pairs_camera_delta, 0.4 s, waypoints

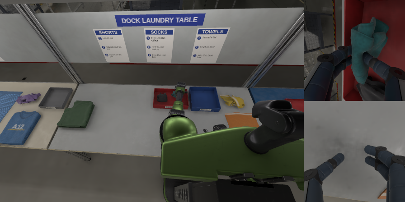R 507 345 1196, 26 40 88, 77 -63 7, 37, tips 0 -28 145, 12 27 146, -12 27 146. L 274 -96 1428, 9 -16 98, -3 99 16, 8, tips 0 21 143, 12 -4 148, -12 -5 147. Base. Camera 1248, -5 -55 -83

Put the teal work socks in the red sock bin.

R: position x=+0 y=+0 z=+0 grip=-1 thumb thumb_x=+0 thumb_y=+0 thumb_z=+0 index index_x=+0 index_y=+0 index_z=+0 middle middle_x=+0 middle_y=+0 middle_z=+0 | L: position x=+0 y=+36 z=+12 rotation rx=-5.5 ry=-0.3 rz=+0.4 grip=-8 thumb thumb_x=+0 thumb_y=-22 thumb_z=-9 index index_x=+0 index_y=+22 index_z=-13 middle middle_x=+0 middle_y=+20 middle_z=-11 | base forward=+0 left=+0 turn_left=+0.0
